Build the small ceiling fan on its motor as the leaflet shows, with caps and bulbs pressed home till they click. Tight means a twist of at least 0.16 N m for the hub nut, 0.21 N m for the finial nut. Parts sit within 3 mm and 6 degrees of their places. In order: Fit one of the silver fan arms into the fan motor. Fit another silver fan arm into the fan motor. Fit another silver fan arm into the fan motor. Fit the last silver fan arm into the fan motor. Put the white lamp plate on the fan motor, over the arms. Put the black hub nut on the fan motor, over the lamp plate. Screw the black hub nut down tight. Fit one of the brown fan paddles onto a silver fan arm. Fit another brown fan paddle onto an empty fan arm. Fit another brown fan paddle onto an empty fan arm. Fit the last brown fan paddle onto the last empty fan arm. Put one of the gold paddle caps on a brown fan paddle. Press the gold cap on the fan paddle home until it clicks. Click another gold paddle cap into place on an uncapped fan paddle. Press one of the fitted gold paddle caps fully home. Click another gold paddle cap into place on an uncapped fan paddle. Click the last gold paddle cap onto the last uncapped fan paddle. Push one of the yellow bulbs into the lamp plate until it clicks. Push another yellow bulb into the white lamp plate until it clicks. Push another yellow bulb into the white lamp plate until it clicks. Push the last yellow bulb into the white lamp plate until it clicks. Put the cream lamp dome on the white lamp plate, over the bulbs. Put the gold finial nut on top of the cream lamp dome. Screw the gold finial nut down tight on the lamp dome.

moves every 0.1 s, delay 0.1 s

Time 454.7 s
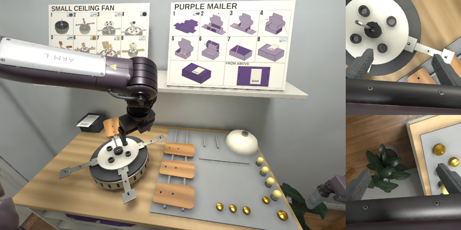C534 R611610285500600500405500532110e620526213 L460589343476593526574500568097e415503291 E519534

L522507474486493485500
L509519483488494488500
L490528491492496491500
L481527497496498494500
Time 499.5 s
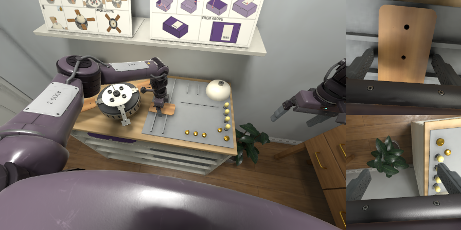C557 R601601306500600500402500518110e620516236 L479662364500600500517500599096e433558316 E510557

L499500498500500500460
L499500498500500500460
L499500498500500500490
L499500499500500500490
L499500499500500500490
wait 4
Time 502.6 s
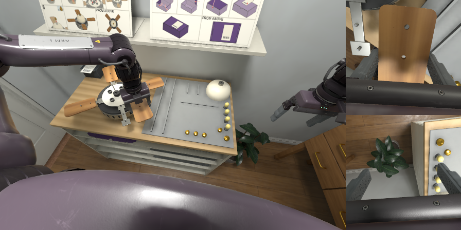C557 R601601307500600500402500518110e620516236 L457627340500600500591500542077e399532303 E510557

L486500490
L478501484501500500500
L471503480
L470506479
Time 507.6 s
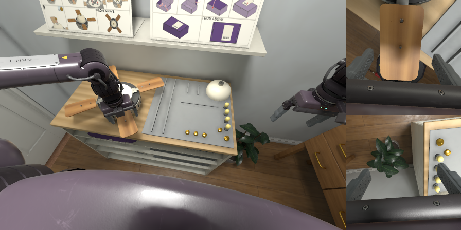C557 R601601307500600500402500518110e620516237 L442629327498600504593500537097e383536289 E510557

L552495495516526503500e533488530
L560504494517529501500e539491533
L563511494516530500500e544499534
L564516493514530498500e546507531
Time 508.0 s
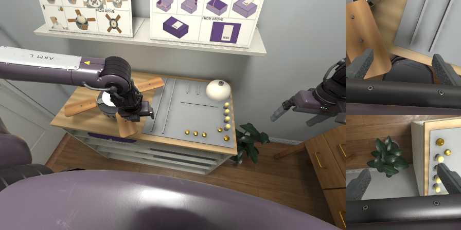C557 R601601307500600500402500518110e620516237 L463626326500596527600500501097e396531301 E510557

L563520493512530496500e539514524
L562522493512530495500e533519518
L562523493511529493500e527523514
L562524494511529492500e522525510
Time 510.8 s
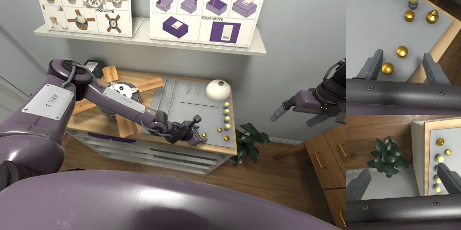C557 R601601307500600500402500518110e620516236 L533652319565570530543500409065e425560315 E510557

hold
L499499500
L500499500
L505500502
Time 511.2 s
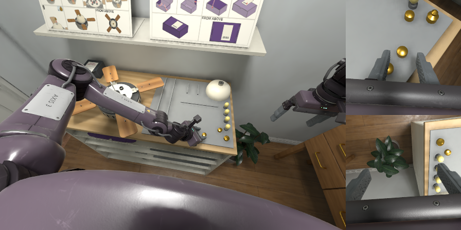C557 R601601307500600500402500518110e620516236 L533652319565570530542500409042e425560315 E510557

L511504505
L513511507
L512517505
L506518503
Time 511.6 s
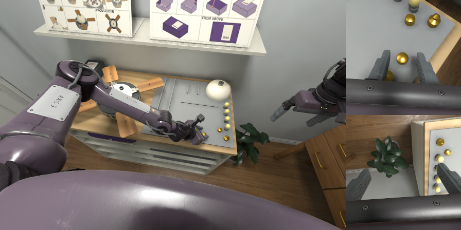C557 R601601307500600500402500518110e620516236 L537655321565570530542500409042e430562315 E510557

L501515501
L498508499
hold
hold
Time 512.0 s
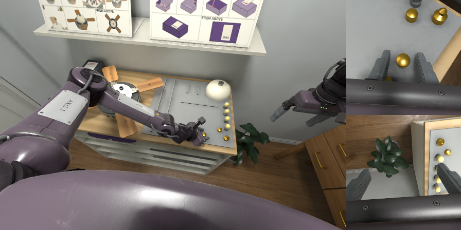C557 R601601307500600500402500518110e620516236 L539661322565570530542500409042e433567314 E510557

hold
L499499500500501500460
L499499500500501500460
L499500499500500500460
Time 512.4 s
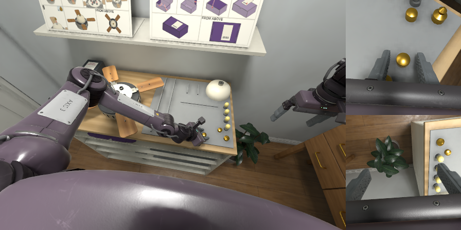C557 R601601307500600500402500518110e620516236 L539661322565570530542500409042e433567314 E510557

hold
L499499499501500500466
hold
hold
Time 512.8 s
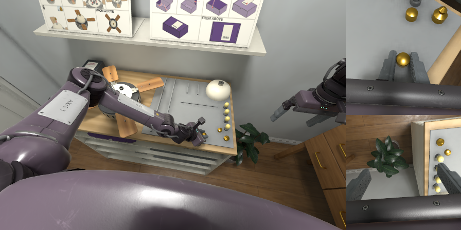C557 R601601307500600500402500518110e620516236 L539661322565570530542500409022e433567314 E510557

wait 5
L499499499
hold
hold
L499493499
L499487499
L499484500
L499482500
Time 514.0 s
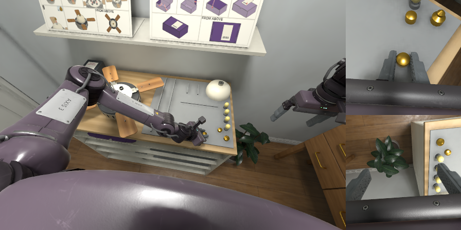C557 R601601307500600500402500518110e620516236 L539659322565570530542500409022e432565315 E510557

L497479501499499500500
L492478503499497501500
L480474509498493503500
L467471517497489505500e478475499
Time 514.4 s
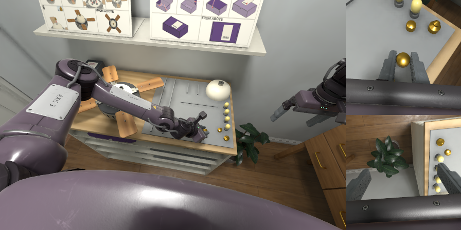C557 R601601307500600500402500518110e620516236 L538650323564570531544500410022e428560315 E510557

L455474525496486507500e473475496
L446480530495484508500e470477493
L443482534496486506500e465480489
L445482536498489503500e462484485
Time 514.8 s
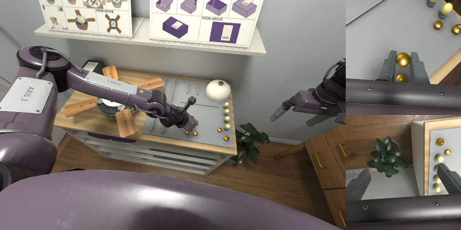C557 R601601307500600500402500518110e620516236 L519639333550578538561500421022e416550313 E510557

L446481537500492501500e461486480
L448479537501495499500e461488476
L450479537502497498500e464490474
L450478538503498498500
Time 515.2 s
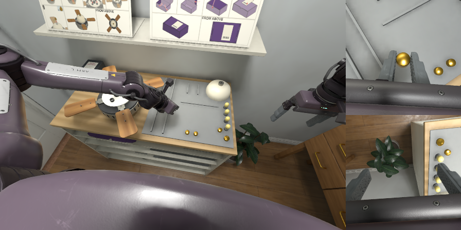C557 R601600307500600500402500518110e620516236 L496631349544579543570500429022e398543304 E510557

L449478538503498497500
L449480536502498497500
L447482534502497498500
L445484532502497499500
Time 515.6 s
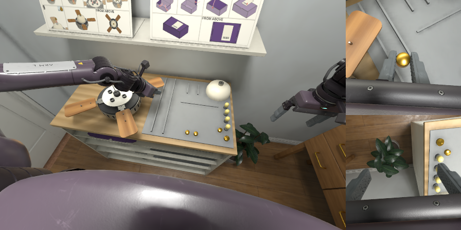C557 R601601307500600500402500518110e620516236 L474622366546576547572499431022e385541292 E510557

L442487529501496500500e489498485
L440490526500495501500e492497488
L439492522499494501500e493498489
L438495519499493501500
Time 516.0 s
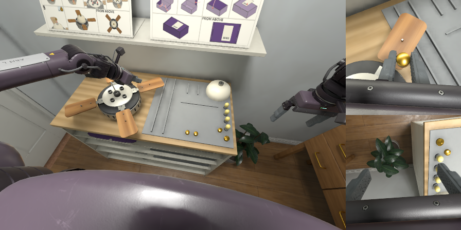C557 R601601307500600500402500518110e620516236 L448616380543575551576500436022e379541284 E510557

L437498517498493502500
L436502514497492503500
L436505515497490502500
L439508517498488502500
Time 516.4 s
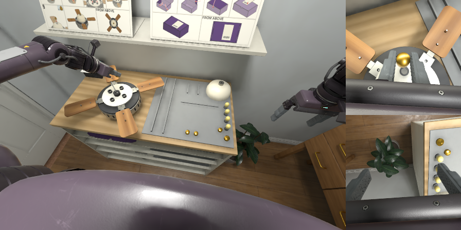C557 R601600307500600500402500518110e620516236 L420615388535577553583500444022e377541280 E510557

L454514520500486501500
L473519523503485499500
L498524525507485498500e512507518
L517524524509485497500e513511519
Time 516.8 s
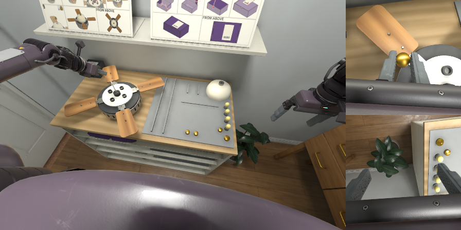C557 R601600307500600500402500518110e620516236 L399621397524578558593499462022e379543284 E510557

L522518517508489498500e512511515
L518511508506494499500
L511503502
L504500499501499499500
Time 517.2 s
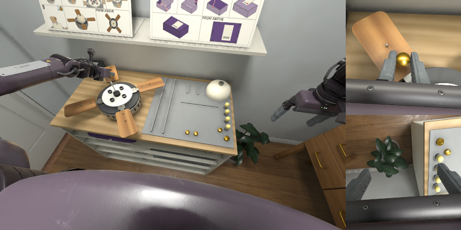C557 R601600306500600500402500518110e620516236 L405630405516570569597500478022e383547289 E510557

hold
hold
hold
hold
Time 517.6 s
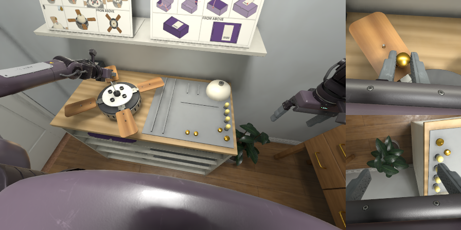C557 R601600307500600500402500518110e620516236 L406630405516570570598500478022e383547289 E510557

L502499498
hold
hold
hold
L497498504
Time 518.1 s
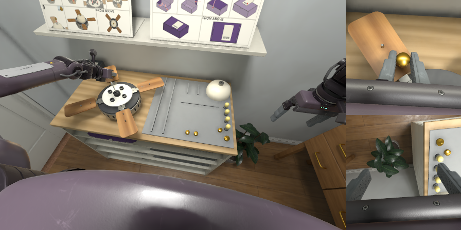C557 R601600306500600500402500518110e620516236 L407631405516570570598500478022e383547289 E510557

L492498509
L488498514
L486498516
L488498514
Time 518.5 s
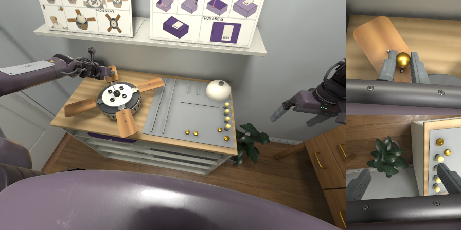C557 R601600307500600500402500518110e620516236 L403630409516570570598499478022e385548292 E510557

L490499510
L494501505501500501500
L498503501
L499502499
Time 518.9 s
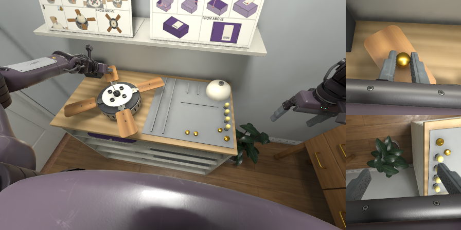C557 R601600306500600500402500518110e620516236 L399631414516570570598500478022e389550295 E510557

L500500499
hold
hold
L500499499
L500500499
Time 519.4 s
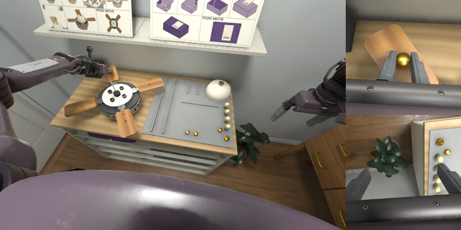C557 R601600306500600500402500518110e620516236 L399632414515569570598500478022e389550296 E510557

L500503498
L500505498
L500505499
L501505499
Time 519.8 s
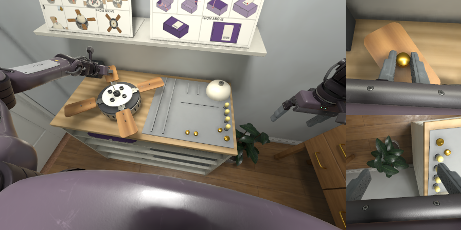C557 R601600306500600500402500518110e620516236 L398634414516569570598500478022e390551296 E510557

L501502499500500500500
hold
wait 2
L500502499
L500505499
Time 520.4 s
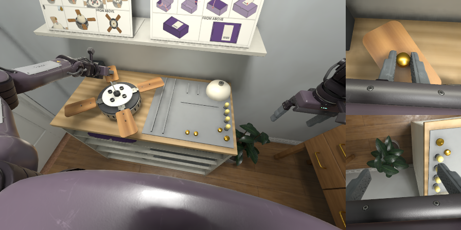C557 R601600307500600500402500518110e620516236 L399634415516569570598500478022e390552297 E510557

L500507499
L500510499499500500500
hold
hold
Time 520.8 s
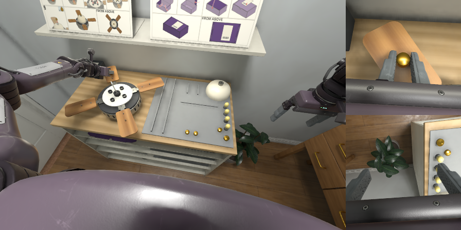C557 R601601307500600500402500518110e620516238 L398635416516568571598500478022e390553298 E510557

hold
L500512498
L500515498
hold
hold
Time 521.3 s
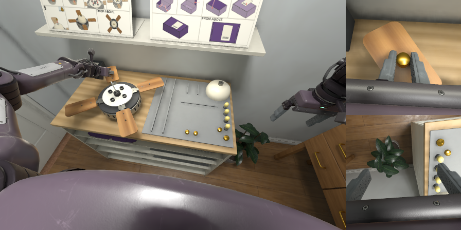C557 R601601307500600500402500518110e620516238 L398635416516568572598500478022e390553299 E510557

hold
hold
L499515498
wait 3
L499511498
L499507498
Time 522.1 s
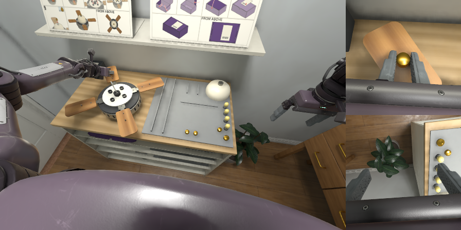C557 R601601308500600500402500518110e619516239 L398635416516568572598500478022e390554299 E510557

L499503498
L499500498
L500500498
L500500498
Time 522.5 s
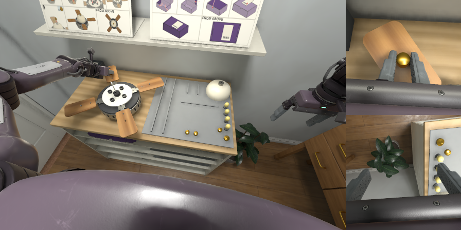C557 R601600307500600500402500518110e620516237 L399634415516569570598500478022e390552297 E510557

hold
hold
L500500498500500500510
L500500498500500500508
hold
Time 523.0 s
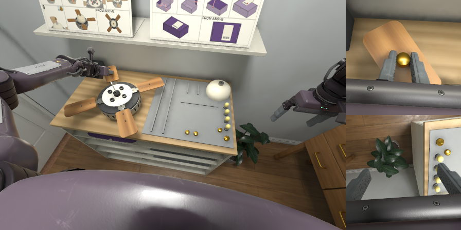C557 R601600307500600500402500518110e620516236 L399634415516569570598500478022e390552297 E510557

hold
L500497499
L500492499
L500487499498500501500
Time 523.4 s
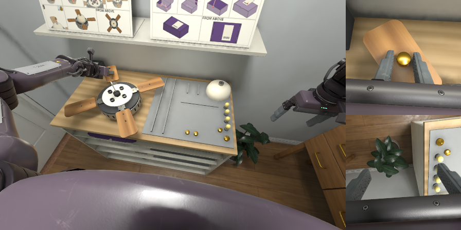C557 R601600306500600500402500518110e620516236 L399634414516570570598500478030e390552296 E510557

L500487499490500502500
L501491499483500504500
L502495499483500504500
L502499498485500504500e539496528
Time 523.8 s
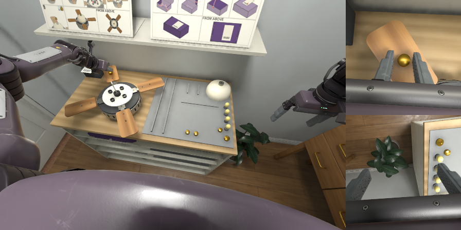C557 R601600307500600500402500518110e621516236 L398630415514579560598500478030e395548301 E510557

L499501497486500504500
L497501497487499503500e550516524
L499501496488499503500e553530519
L503496498492500502500e538528511
